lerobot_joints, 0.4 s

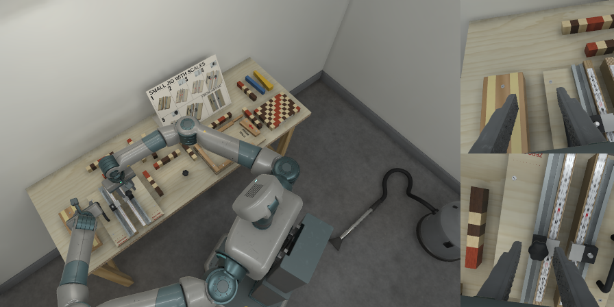R joints 91 -1 -90 66 -89 91 -95, 660 103 105, -1 0 -100, 29 96 0, 46. L joints 107 50 -117 104 -112 42 47, 755 270 132, 61 -22 -77, -33 -94 1, 56. Torso joints 696. Base. Camera 10 328 1472, 23 -42 -88, -85 -52 2
{"right_j1.pos": 91.4, "right_j2.pos": -1.2, "right_j3.pos": -89.7, "right_j4.pos": 66.3, "right_j5.pos": -88.7, "right_j6.pos": 90.7, "right_j7.pos": -95.4, "right_grip.pos": 36, "left_j1.pos": 107.0, "left_j2.pos": 50.1, "left_j3.pos": -117.5, "left_j4.pos": 103.5, "left_j5.pos": -111.9, "left_j6.pos": 41.5, "left_j7.pos": 47.1, "left_grip.pos": 44, "t1.pos": 696.0, "forward.pos": 0.0, "left.pos": 0.0, "turn_left.pos": 0.0}

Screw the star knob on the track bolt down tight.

{"right_j1.pos": 90.3, "right_j2.pos": -2.0, "right_j3.pos": -90.2, "right_j4.pos": 64.3, "right_j5.pos": -89.5, "right_j6.pos": 90.2, "right_j7.pos": -123.8, "right_grip.pos": 36, "left_j1.pos": 107.0, "left_j2.pos": 50.1, "left_j3.pos": -117.5, "left_j4.pos": 103.5, "left_j5.pos": -111.9, "left_j6.pos": 41.5, "left_j7.pos": 47.1, "left_grip.pos": 44, "t1.pos": 696.0, "forward.pos": 0.0, "left.pos": 0.0, "turn_left.pos": 0.0}
